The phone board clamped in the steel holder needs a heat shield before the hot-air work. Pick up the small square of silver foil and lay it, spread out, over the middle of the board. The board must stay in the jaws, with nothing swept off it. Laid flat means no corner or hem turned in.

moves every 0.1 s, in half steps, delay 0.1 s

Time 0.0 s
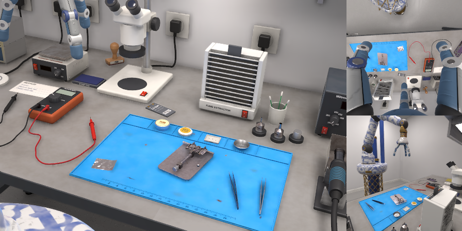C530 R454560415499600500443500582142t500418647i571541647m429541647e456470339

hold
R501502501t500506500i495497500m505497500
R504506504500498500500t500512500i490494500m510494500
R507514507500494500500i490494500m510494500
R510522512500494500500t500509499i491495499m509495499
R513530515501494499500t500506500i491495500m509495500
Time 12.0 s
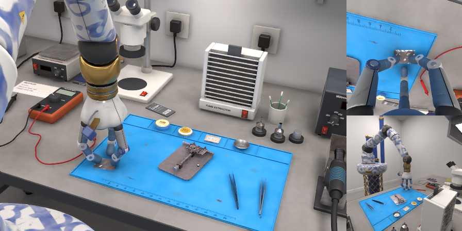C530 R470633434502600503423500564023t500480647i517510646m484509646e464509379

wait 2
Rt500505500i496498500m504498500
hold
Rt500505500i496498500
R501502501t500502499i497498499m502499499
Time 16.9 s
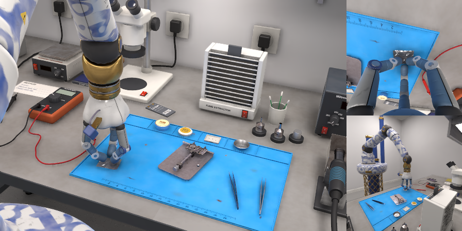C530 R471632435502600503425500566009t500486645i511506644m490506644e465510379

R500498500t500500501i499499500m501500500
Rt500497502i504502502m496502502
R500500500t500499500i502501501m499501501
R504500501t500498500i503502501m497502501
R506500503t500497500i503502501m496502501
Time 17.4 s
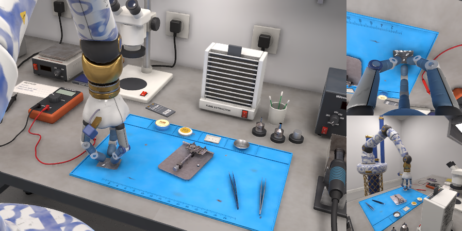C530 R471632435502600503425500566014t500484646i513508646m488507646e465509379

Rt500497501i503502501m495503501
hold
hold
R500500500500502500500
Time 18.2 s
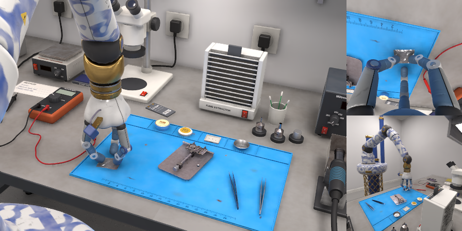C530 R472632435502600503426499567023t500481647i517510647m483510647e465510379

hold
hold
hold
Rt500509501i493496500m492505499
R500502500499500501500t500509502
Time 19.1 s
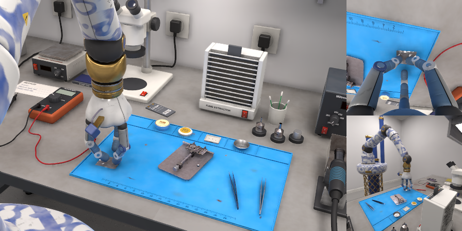C530 R472632435501600502426499567021t500487650i510506647m474515647e466510379

Rt500517489
Rt500505494
Rt500497498
Rt500494501i499497499
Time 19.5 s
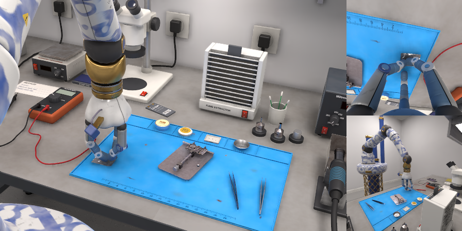C530 R472632435501600503426499567014t500499645i508507647m471517647e466510379

hold
Rt500497501i499497499
Ri498496499
R501496499t500499501i497495499
R501494499i497495499
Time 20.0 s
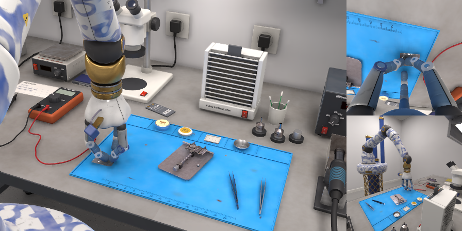C530 R472633435501600503426499567017t500492646i508505647m471517647e466510379

R500494500i498498499
Ri499501500
Ri500501499
hold
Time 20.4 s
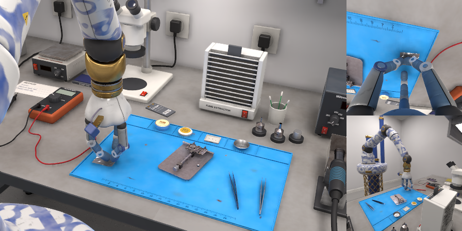C530 R472632435501600503426499567017t500491647i507503647m471517647e466509379

Rt500490500i507504500m497502500
Rt500490499
Rt500489500i507505500
Ri507504500
hold
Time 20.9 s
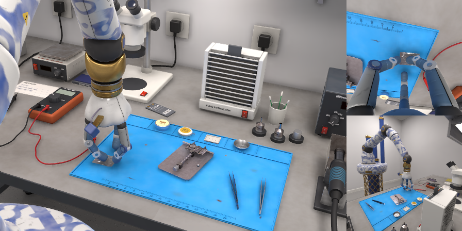C530 R472632435501600503426499567030t500482646i513507647m468518647e466509379

Rt500499500
hold
hold
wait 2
R497496503503504500500
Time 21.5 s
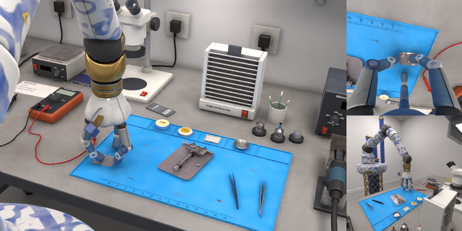C530 R472632435501600503426499567036t500479647i518510647m468519647e466509379

R493494507504510498500
R489496512506512497500
R489500515506512497500
R493502507504508498500
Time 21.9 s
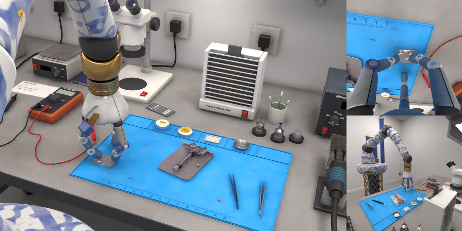C530 R470631437502600506430497572036t500479647i518510647m468519647e464509379

hold
R500500500
hold
R500500500
R500502500500502500500
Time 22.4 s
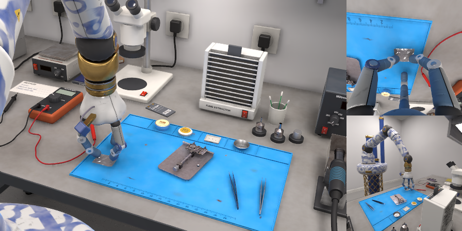C530 R470631438503600507432497573036t500479647i518510647m468519647e462509379

R500506500
R500508500500502500500
R500506500
Ri500501500
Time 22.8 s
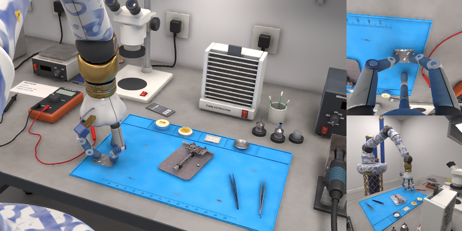C530 R470632438503600507433497574036t500479647i518510647m468519647e462510379

hold
Ri500502500
Ri500503501
R501504499t500499500i501504501
R500504497
R498504496t500498500i501504501
R497504494
R498504493
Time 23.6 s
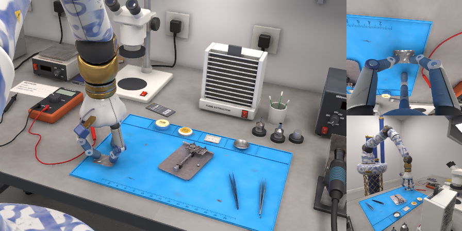C530 R470633438503600507433497574036t500479646i517511646m468519647e462510379

R498504493
R498504493
R497504492
R497504492
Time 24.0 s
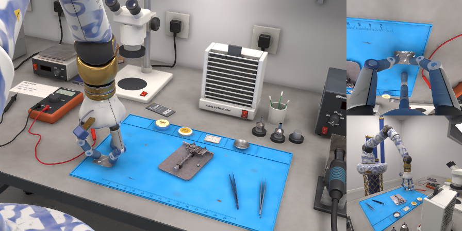C530 R470633437503600507433497574035t500480646i515513646m468519647e462509379

hold
hold
hold
Rt500506501i501490501
Rt500508502i500485501
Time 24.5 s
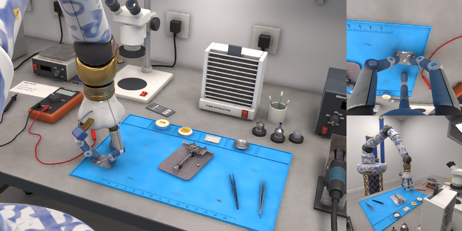C530 R469633436503600507433497574035t500480646i514514646m468519647e462509379

Rt500508502i499485500
Rt500509501i499489500
Rt500508499i499503500
Rt500505496i500508500
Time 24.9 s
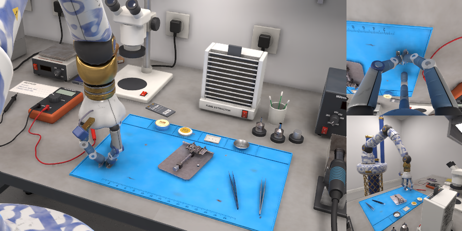C530 R470632435504600507433498575029t500485649i515498647m468519647e462508379

Rt500499496i500509500
R496508502t500492497i501506500
Rt500492497i502507501
Rt500490498i504512502
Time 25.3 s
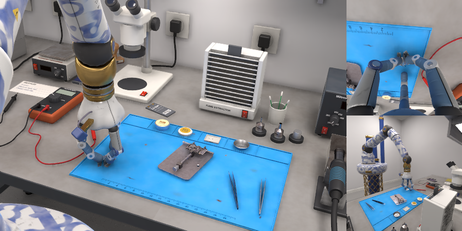C530 R469633435503600507433497574028t500484645i513504645m468519647e462509379

R499502501t500495501i506516504
Rt500501503i508518505
Rt500504503i509516505
Rt500505501i509511504
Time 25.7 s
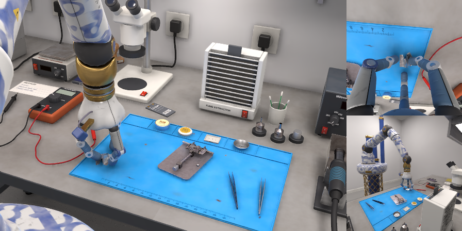C530 R469633435503600507433497574035t500479646i513512646m468519647e462509379

Rt500506500i510505504
Rt500508500i510498504
R500500500t500502501i504496502
R499502499t500499500i500499500
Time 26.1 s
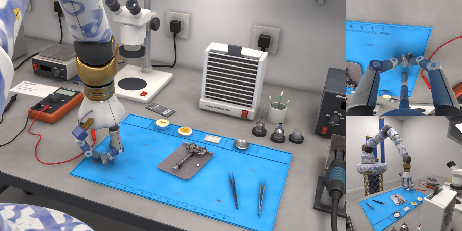C530 R469632436503600507433497574031t500486647i515513647m468519647e462509379

R497506497t500498500
Rt500498500i500501500
R500502500t500498500
R500498500
R500494500t500499499
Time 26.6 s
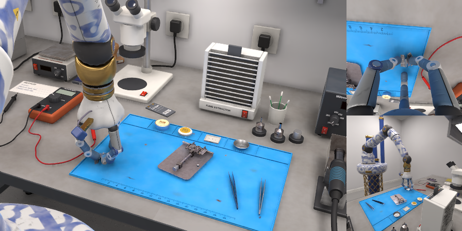C530 R469632436503600507433497574032t500484647i514512646m468519647e462509379

R500494500t500499499i501500500
Rt500499500
Rt500500501
Rt500500501
R500498497
R497498497497496500500
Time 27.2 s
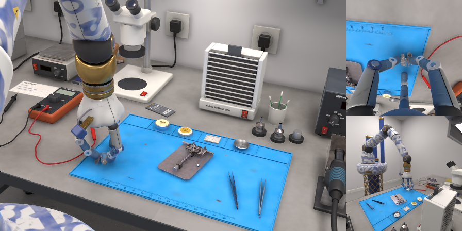C530 R469632436503600507433497574033t500483647i515512647m468519647e462508378

R494498497497488500500
R493498496496484502500
R494498495496484502500
R496500496497488500500
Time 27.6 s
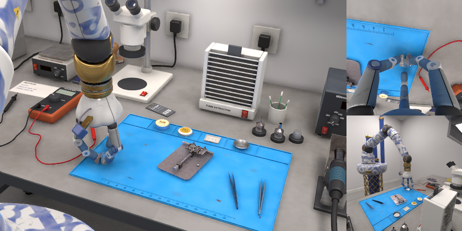C530 R468631435502600505428498570033t500483647i515512647m468519647e462508378

hold
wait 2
Rt500502500i500497500
hold
Ri500497500
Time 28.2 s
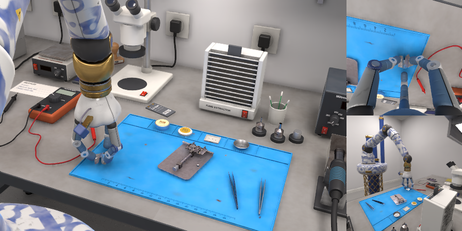C530 R467631434502600504425499566033t500483647i515512647m468519647e463508378

Rt500502500i499498500
Rt500502500
hold
Ri499499500
Ri499499500
Ri499499500
Ri499499500
Ri498499500
hold
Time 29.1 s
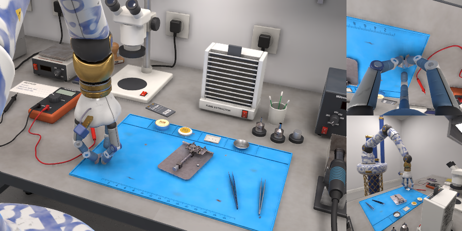C530 R467631434502600504425499566028t500486647i513507647m468519647e463508378

hold
R500502500
R501506501
hold
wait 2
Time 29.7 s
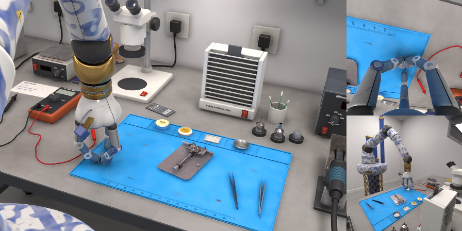C530 R468632435502600504425499566027t500486647i512507647m468519647e463509379

Rt500504500i497498500
hold
Rt500504500
Rt500505499i496498499
Ri496498499
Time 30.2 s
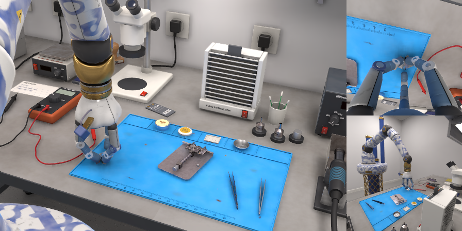C530 R468632435502600504425499566023t500490647i510506647m468519647e463509379

Ri496498499
hold
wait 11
R500496500
R500492500
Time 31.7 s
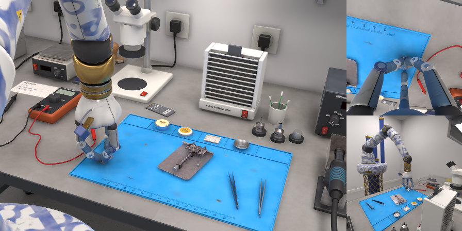C530 R468632435502600504425499566020t500492647i508505647m468519647e463509379

R500486500
R500480500
R500476500
R500476500
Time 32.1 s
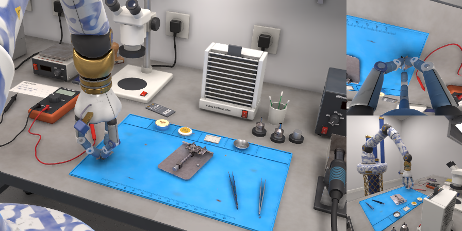C530 R467629435502600504425499566020t500492647i508505647m468519647e463507378

R500484500
hold
hold
hold
R510488501499506501500
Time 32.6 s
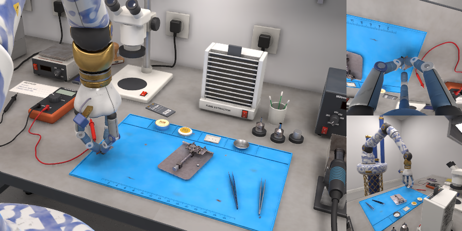C530 R467626435502600504425499566020t500492647i508505647m468519647e463505377

R524476503499512501500
R550468508500516500500
R573466513500518500500
R590472515500520500500
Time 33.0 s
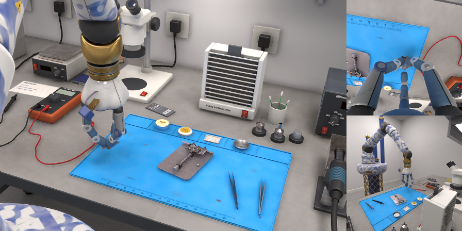C530 R473622436502600503430499571020t500492647i508505647m468519647e465503375

R597480516500520500500
R597488516500520500500
R597496516500520500500
R594502516500520500500
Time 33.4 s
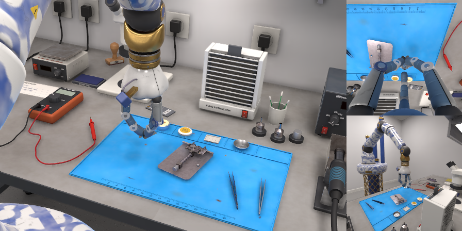C530 R493617439502600503441499581020t500492647i508505647m468519647e475505375

R590510515500520500500
R577516511500516500500
R561520508500512500500
R541518505
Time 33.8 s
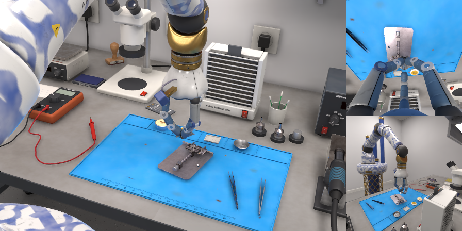C530 R511619442501600502452499588020t500492647i508505647m468519647e485514376

R523514505
R509508503
hold
hold
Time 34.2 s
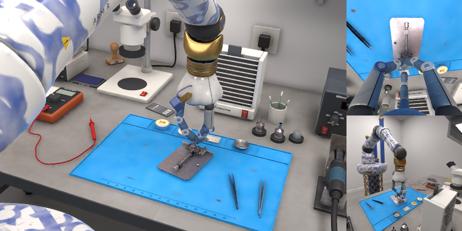C530 R518622443501600502455499589020t500492647i508505647m468519647e488519377

hold
R500500500
R501502501
R501506501
R501508501
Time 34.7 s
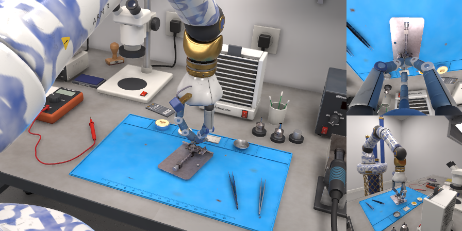C530 R518622443502600502455499589020t500492647i508505647m468519647e488519377

R500510503
R500510503500502500500
R500508503
R501508501
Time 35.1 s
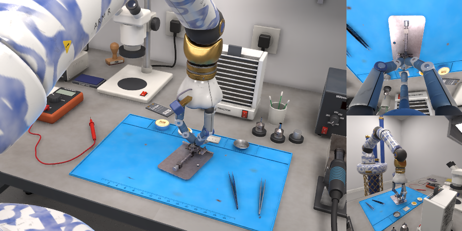C530 R518625443502600502455499589020t500492647i508505647m468519647e488521378

R501508501
R500508503501500499500
R500508503
R500506500
